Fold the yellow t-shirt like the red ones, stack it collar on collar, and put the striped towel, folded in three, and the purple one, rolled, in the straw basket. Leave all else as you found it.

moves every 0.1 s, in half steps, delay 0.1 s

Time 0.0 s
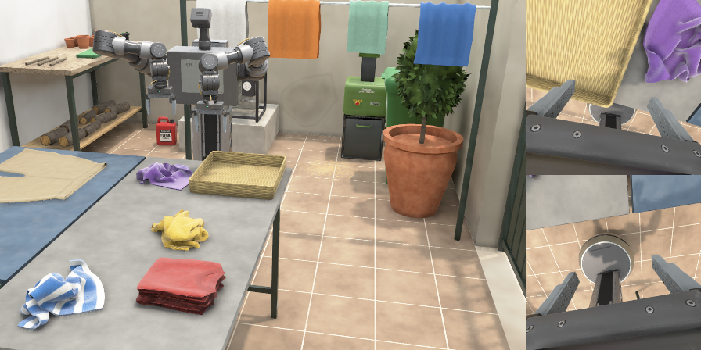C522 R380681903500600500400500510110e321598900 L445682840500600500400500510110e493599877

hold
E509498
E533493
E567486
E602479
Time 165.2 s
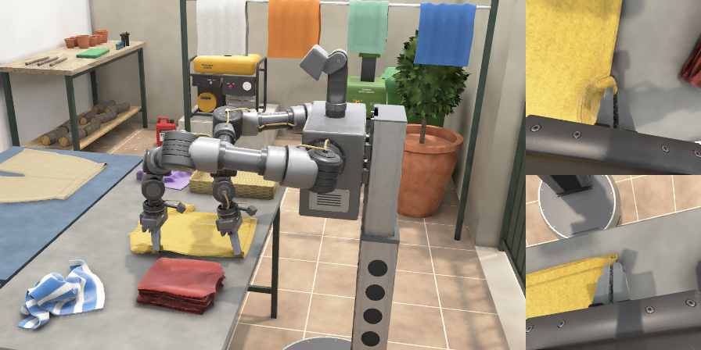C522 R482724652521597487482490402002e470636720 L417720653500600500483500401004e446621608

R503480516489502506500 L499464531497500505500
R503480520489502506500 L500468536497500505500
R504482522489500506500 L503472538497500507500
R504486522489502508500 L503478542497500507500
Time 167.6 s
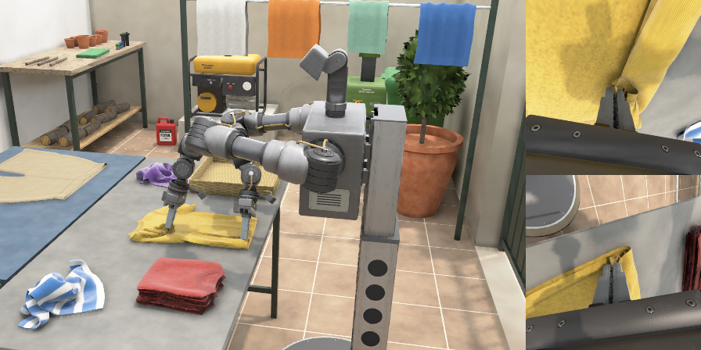C522 R486725674491584446485446417002e475654770 L420723692474595481486477404004e457628656

hold
L500500500
hold
hold
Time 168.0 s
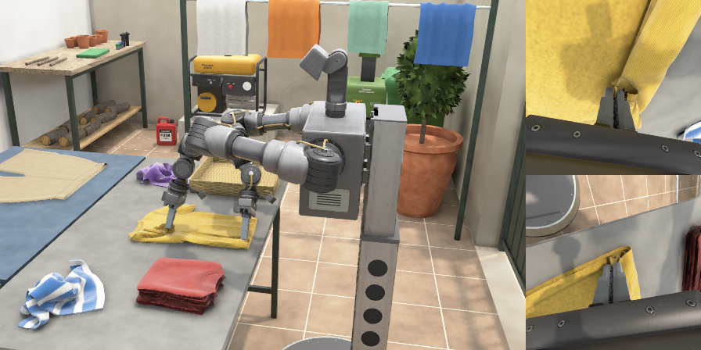C522 R486725674491584446485446417002e475654770 L420723692474595481486477404004e457628656

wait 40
L500500502
L499500504
R500500502 L497502509
R501502504 L496502513
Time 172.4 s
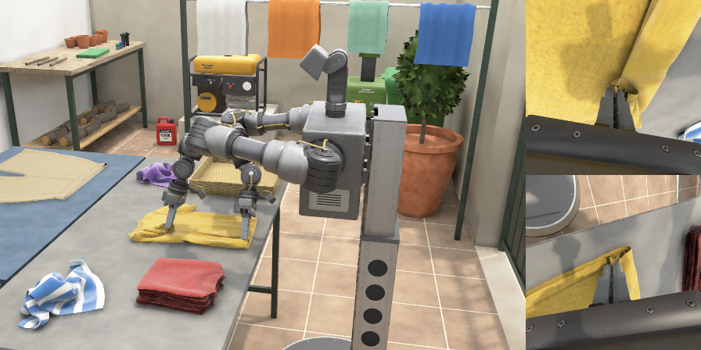C522 R486725674491584446485446417002e475654770 L419723693474595481486477404004e458629657

R503502504 L497502515
R503502504 L496502513500502498500
L495500509
R500500502500500502528 L497500507500500500527
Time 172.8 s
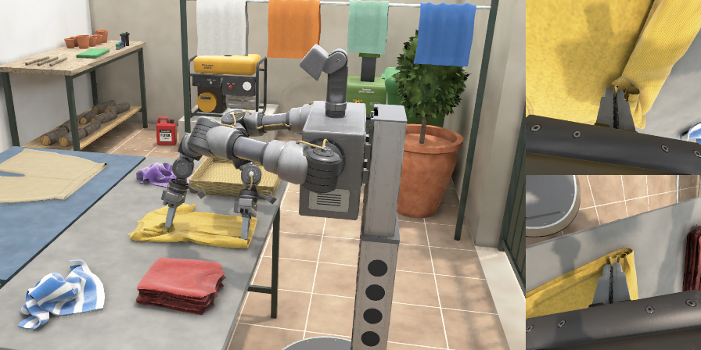C522 R486725675491584446485446417002e476654771 L419724696475595481485477404004e459630660

hold
hold
hold
hold
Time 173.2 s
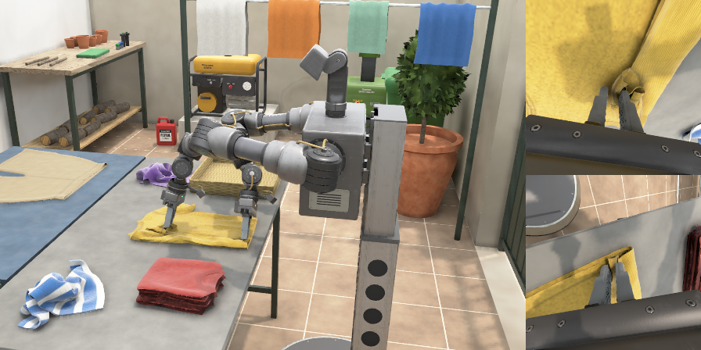C522 R486725675490584447486446417023e476654771 L418724696475595481486477404030e460631660

hold
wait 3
R501500506 L501500506
R502500514 L500498514
R505496528 L503496526
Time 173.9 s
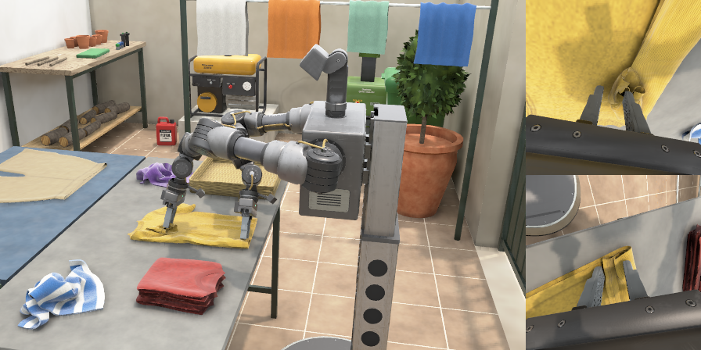C522 R486725676490584447486446417030e476654772 L418724697475595481486477404031e461631662

R509490537500500498500 L504490532502500500500
R509476541508500497500 L503474528509502496500
R507464541518498497500 L500456520515502491500
R507458537524498496500 L497450507516502489500
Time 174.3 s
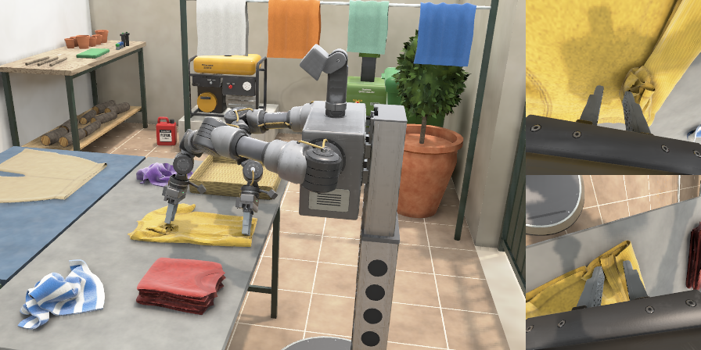C522 R488722684491586449485448416030e477647776 L419720703476596485485481403031e461628662

R507456537524500496500 L500454500514500489500
R506458544520500497500 L500460498511500492500
R505462550516500497500e505428507 L500466498
R503466550514500498500e511436516 L499470494503500495500
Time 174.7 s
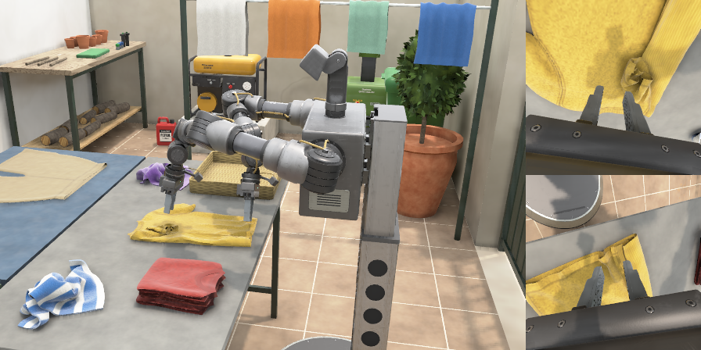C522 R489713692494592462485462409030e476630775 L418711703483598494483491402031e458622656

R500468549512500498500e516442522 L498472488503500495500
R499468551514500498500 L497474482503500495500
R497470553514500498500 L498476480503500495500
R496470556514500498500 L498478476504500497500
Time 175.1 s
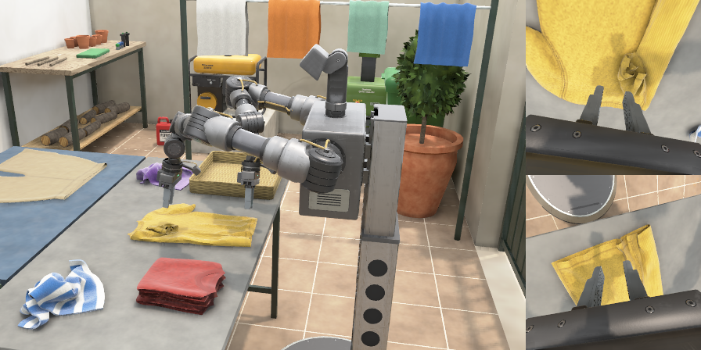C522 R489706703495596471484471406030e479618780 L418705701485599496483494402031e457618651

R494472556514500498500 L495478472504500497500
R492476556514500498500 L494482468503500495500
R490478561514500498500 L493484463503500495500
R489480563514500498500 L495488458503500495500
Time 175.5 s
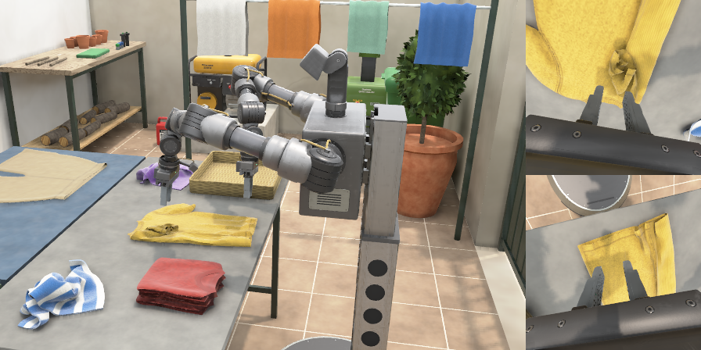C522 R488701715496598480483480404030e485611786 L417701695488599499483497402031e454614643

R491482563512500498500 L495490458503500495500
R490488557511500496500 L495492458
R490492548510500498500 L495496462502500498500
R492494536508500499500 L495498472502500498500
